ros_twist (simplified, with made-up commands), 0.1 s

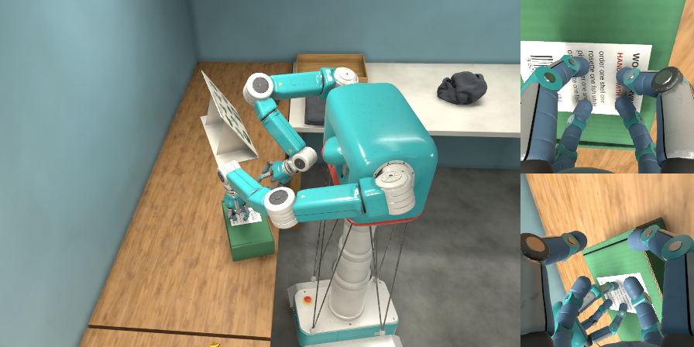R 343 -133 984, 59 -37 -72, -11 85 -52, 49, tips 0 -31 123, 32 0 124, 0 31 123, -31 0 124. L 465 -41 912, -6 0 -100, 63 77 -4, 36, tips 0 20 123, 30 0 127, 0 -30 127, -19 0 123. Base. Camera 462 1056 2102, -6 -74 -67, -99 11 -4

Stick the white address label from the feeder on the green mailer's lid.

right_twist: {linear: {x: 0.000, y: -0.200, z: 0.060}, angular: {x: 0.30, y: 0.02, z: -0.21}}
right_gripper: {position: 0.050}
right_thumb: {thumb_x: 0.000, thumb_y: 0.000, thumb_z: 0.000}
right_index: {index_x: 0.000, index_y: 0.000, index_z: 0.000}
right_middle: {middle_x: 0.000, middle_y: 0.000, middle_z: 0.000}
right_ring: {ring_x: 0.000, ring_y: 0.000, ring_z: 0.000}
left_twist: {linear: {x: -0.073, y: -0.006, z: 0.067}, angular: {x: 0.03, y: -0.18, z: 0.00}}
left_gripper: {position: 0.036}
left_thumb: {thumb_x: 0.000, thumb_y: 0.000, thumb_z: 0.000}
left_index: {index_x: -0.044, index_y: 0.000, index_z: -0.015}
left_middle: {middle_x: 0.000, middle_y: 0.041, middle_z: -0.014}
left_ring: {ring_x: 0.000, ring_y: 0.000, ring_z: 0.000}
cmd_vel: {linear: {x: 0.000, y: 0.000}, angular: {z: 0.00}}
